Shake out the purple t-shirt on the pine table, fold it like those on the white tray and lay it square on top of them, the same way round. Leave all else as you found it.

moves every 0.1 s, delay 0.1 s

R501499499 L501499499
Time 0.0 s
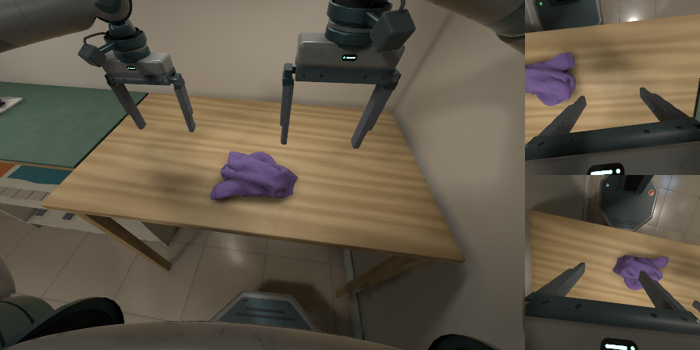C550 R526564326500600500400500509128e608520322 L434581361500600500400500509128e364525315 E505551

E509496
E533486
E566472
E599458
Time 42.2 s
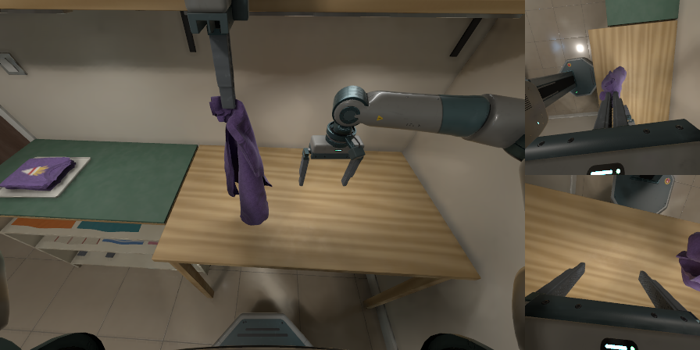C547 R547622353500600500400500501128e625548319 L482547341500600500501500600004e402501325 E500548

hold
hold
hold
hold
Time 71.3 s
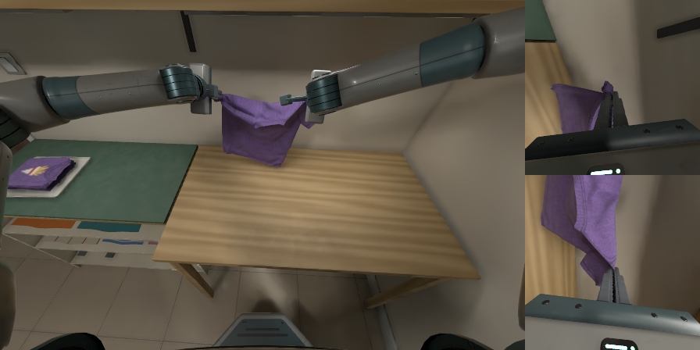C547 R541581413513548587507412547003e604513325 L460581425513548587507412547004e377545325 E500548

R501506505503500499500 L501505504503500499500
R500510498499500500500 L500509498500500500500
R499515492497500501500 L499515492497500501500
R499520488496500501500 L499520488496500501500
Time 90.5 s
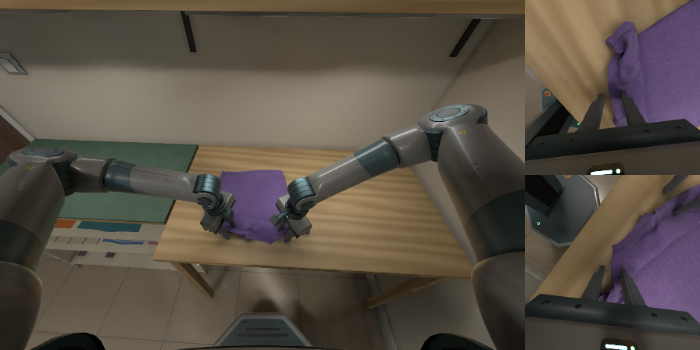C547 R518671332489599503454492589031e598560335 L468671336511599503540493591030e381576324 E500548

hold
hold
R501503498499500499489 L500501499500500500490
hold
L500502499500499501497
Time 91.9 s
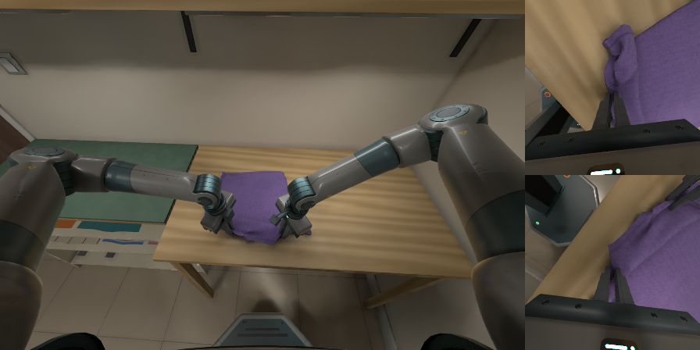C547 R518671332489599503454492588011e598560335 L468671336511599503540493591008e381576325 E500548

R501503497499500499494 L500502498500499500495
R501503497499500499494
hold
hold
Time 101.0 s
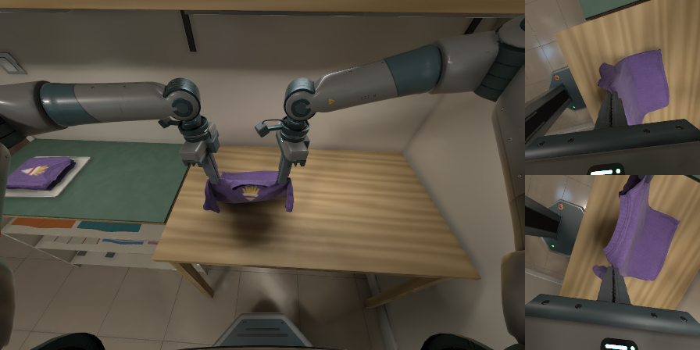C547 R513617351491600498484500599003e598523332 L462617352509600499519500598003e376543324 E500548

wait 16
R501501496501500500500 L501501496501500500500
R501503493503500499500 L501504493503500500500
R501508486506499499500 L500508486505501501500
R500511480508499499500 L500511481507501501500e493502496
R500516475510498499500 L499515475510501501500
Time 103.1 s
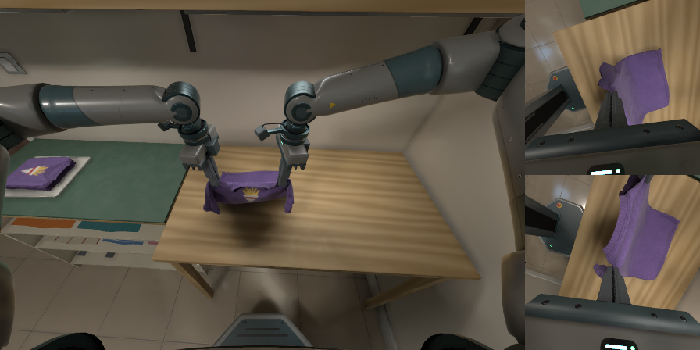C547 R514619349492600502483496598003e598523331 L462619349508600502519496598003e375544323 E500548

R500518471511498499500 L499518471512502501500
R500522468512498499500 L500521468513502501500
R500522467513498499500 L500522467513503501500
R501522467513498499500 L500523467513502501500
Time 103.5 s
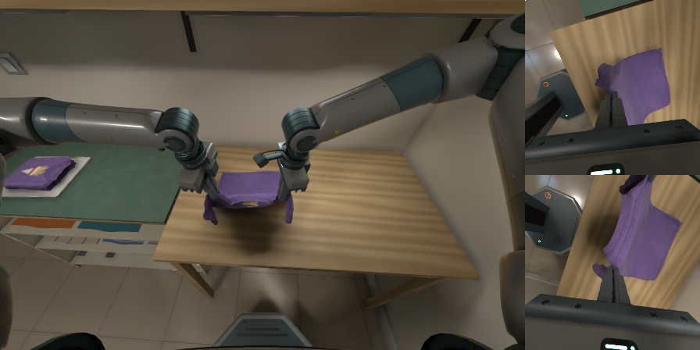C547 R513625340493599515481484597003e594524333 L462625340508598516521483596003e373548322 E500548

R500521468513497499500 L500521469512502501500
R500519470512498499500 L501515477509502501500
R500516475510498500500e475521510 L501508487
R500510483507499500500
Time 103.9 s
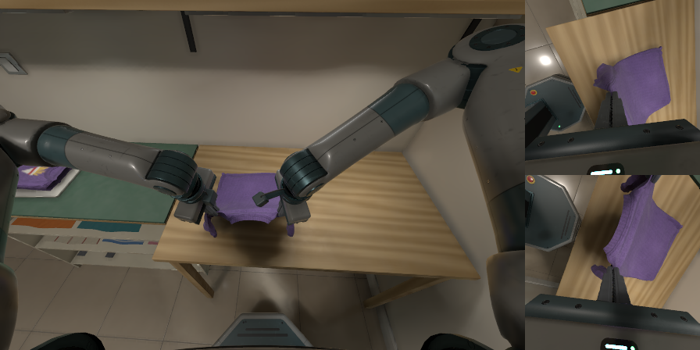C547 R513633329494595530478470593003e587531338 L461632331507596528524471593003e374554323 E500548

L501500498500500500500
hold
hold
hold
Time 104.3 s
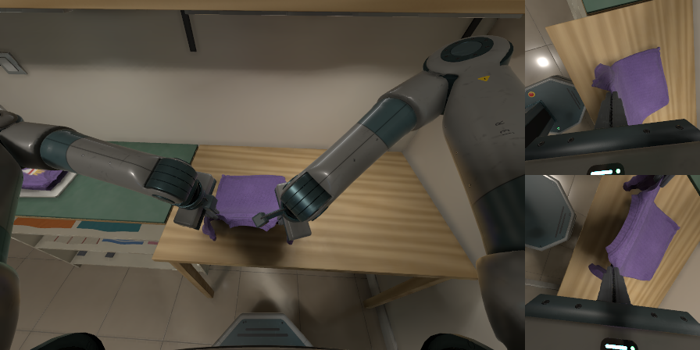C547 R513634327494594534477465591003e584533339 L462632331507596529524471592003e374554323 E500548

hold
hold
hold
hold
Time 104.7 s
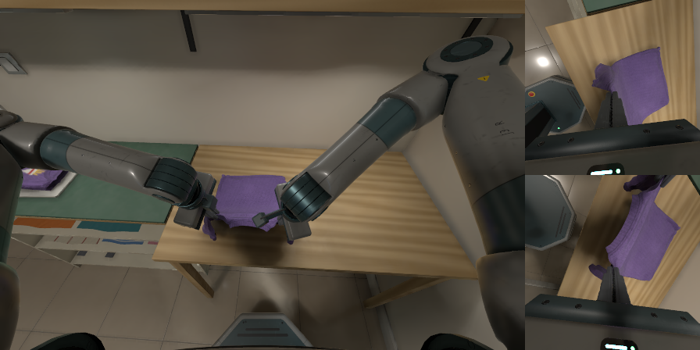C547 R513634327494594534477466591003e584533339 L462632331507596529524471593003e374554323 E500548

hold
hold
hold
hold
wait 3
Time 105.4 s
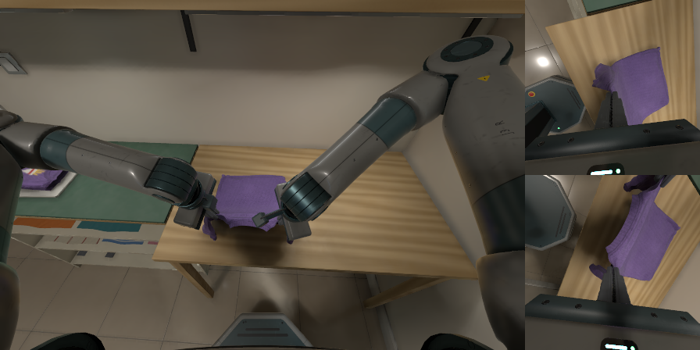C547 R513634327494594534477466591003e584533339 L462632331507596529524471593003e374554323 E500548

hold
R501499500 L501499500
R502499501 L502499502 B498501500
R504499504 L504499504 B495503500
R506499506 L505499506 B493505500
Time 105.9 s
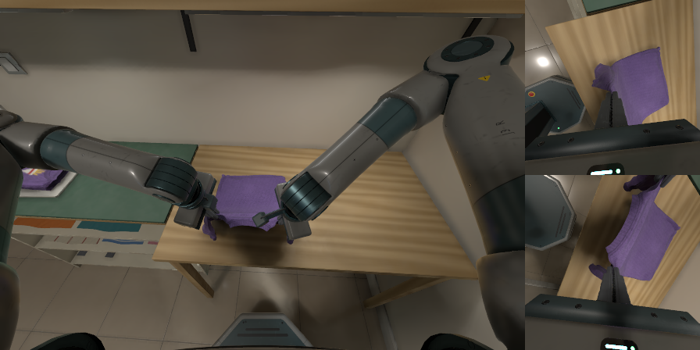C547 R513634327494594534477466591003e585532338 L462632331507596528524471593003e374554323 E500548

R507499508 L506498508 B491506500
R508499510 L508499511 B490507500
R510500513 L510499513501500500500 B489507500
R511500514 L511499514 B488508500
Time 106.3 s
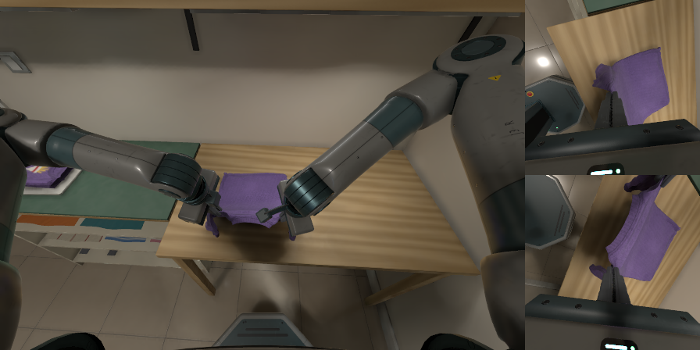C547 R516634330494594534477466591003e589532336 L464632335507596528524471593003e377554325 E500548

R512500515 L511499515 B487508500
R511499514 L510499514 B487508500
R510498514e515495494 L510499514 B488508500
R510499514e514494494 L510499514 B488508500
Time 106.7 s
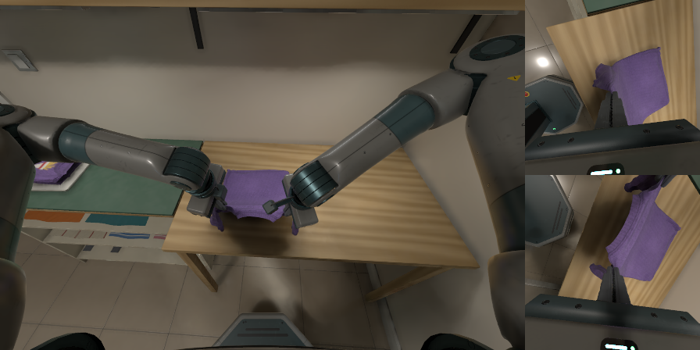C547 R519634335494594534477466591003e595531334 L467632340507595529524470592003e380554327 E500548

R509499513 L509499513 B489507500
R509500511 L508499511 B491506500
R507499508 L507498508 B494505500
R505499506 L506499507 B495503500
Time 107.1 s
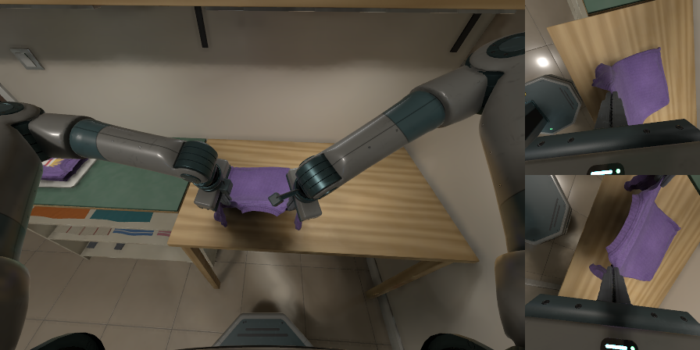C547 R522634340494594534477466591003e599530333 L470632344507595529524470592003e383554329 E500548

R503499504
hold
R502499500
hold
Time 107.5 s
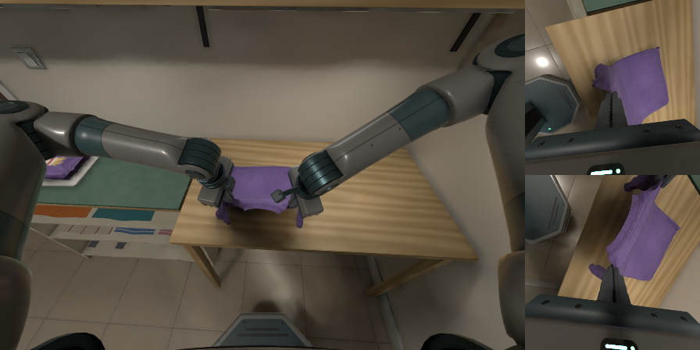C547 R523634341494594534477466591003e600529333 L471632346507595529524470592003e383554330 E500548

hold
hold
hold
hold
R500502498 L500501497
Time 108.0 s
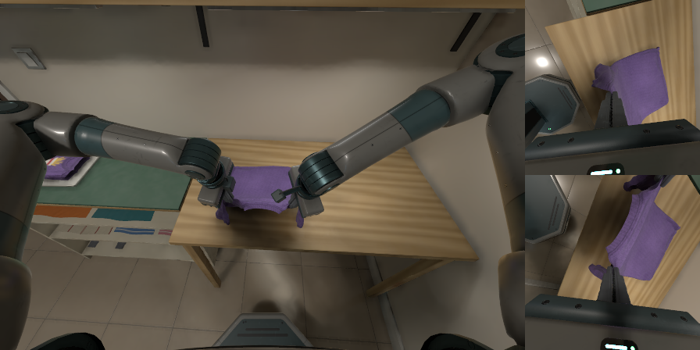C547 R523634341494594534477466591003e600529332 L471632345507595529524470592003e383554329 E500548

R500505496499500501500 L500504495499500499500
R500509494497500502500 L500509491
R500513492496500503500 L500513488498500498500
R499517491495501503500 L500516485498500497500
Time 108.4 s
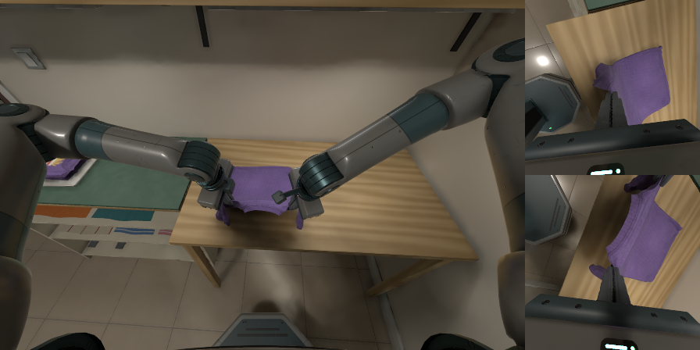C547 R523637340492595531478468592003e602532332 L471635343508596528524471593003e383556329 E500548

R499519489495501504500 L500518484497500496500
R499519489494501504500 L500519484496500496500
R498518489494500505500e511516497 L500518486496500496500
R496517490494500506500e511515497 L502517487496499494500
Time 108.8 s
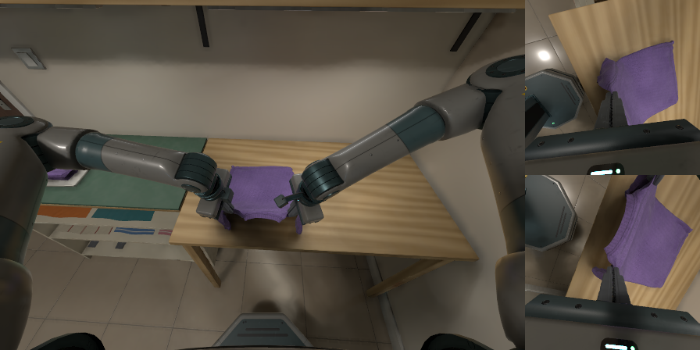C547 R523644337488596525480473594003e604538332 L471641339512596524523474594003e380561327 E500548

R494515492495501508500e512518495 L505515489496499493500
R490514493496501509500e512519496 L510514490496499491500
R487513492496501510500 L513514491496499490500
R484512492496501511500 L516514492496499489500
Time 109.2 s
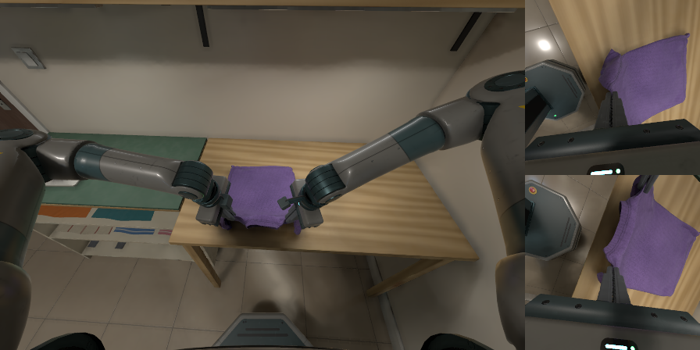C547 R520649335479596520483476596003e608545331 L474647335521596519519477595003e376567324 E500548

R484513492496501510500 L516514492496499489500
R486513493497501509500 L515514492497499491500
R488512493498501507500 L512513492498499493500
R491513493 L509514492
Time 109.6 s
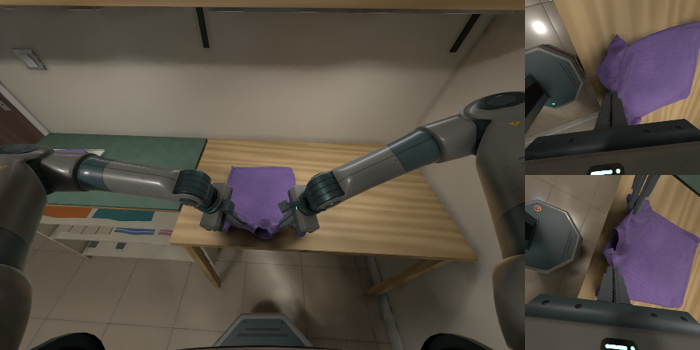C547 R515654332469594516487479597003e611553329 L479652333531594516516479596003e375573321 E500548

R494513493499500502500 L506515492
R496515492 L504517492
R497515492 L503518492
R498516491e495516501 L502518492
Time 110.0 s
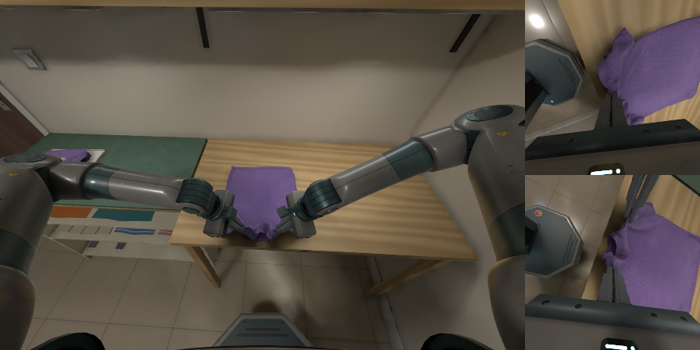C547 R513659330468593515487480597003e610559329 L481658331532593515515479597003e376579320 E500548

R498515492e495515501 L502518492
R499514493e496512501 L502516492
R499512494 L502514493
R499509495 L501511495
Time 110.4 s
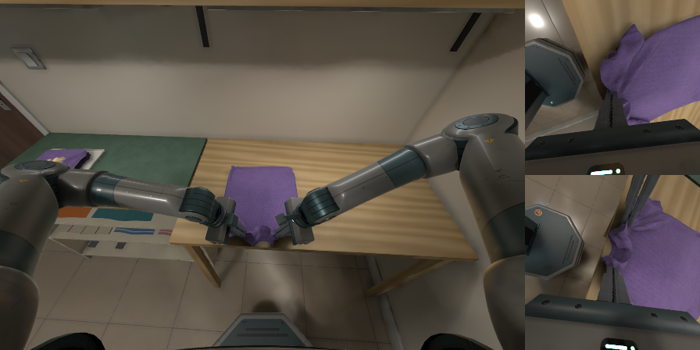C547 R512664328468593515487480597003e609562330 L481663328532593515515479597003e376583319 E500548

R499506496 L501507497
L500504498
hold
L500500498
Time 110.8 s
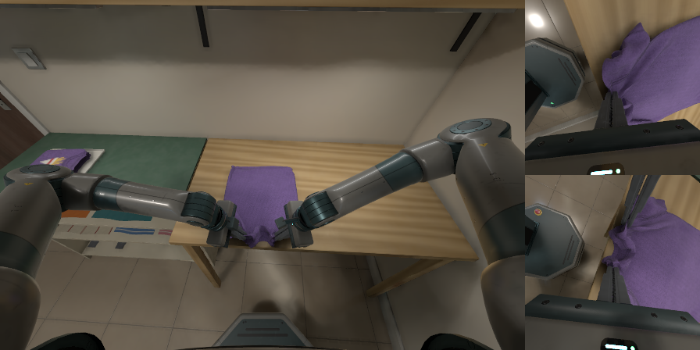C547 R512665327468593516487479597003e609564330 L481665328532593515515479597003e377584318 E500548

hold
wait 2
R501498499500500500510 L500498499500500500510
R501498499500500500523 L500498499500500500523
R501496498 L499496499
